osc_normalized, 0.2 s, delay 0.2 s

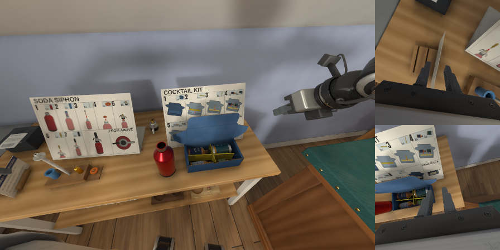R 463 -256 309, 55 15 -82, 26 -97 0, 21. L 236 741 98, 35 23 -91, 49 -87 -3, 32. Base. Camera 120 9 566, 69 8 -72, 11 -99 0

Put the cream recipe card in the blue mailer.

[0.000, 0.000, 0.000, 0.000, 0.000, 0.000, 0.61, 0.004, 0.003, -0.014, 0.000, 0.000, 0.000, 0.42, 0.000, 0.000, 0.000]
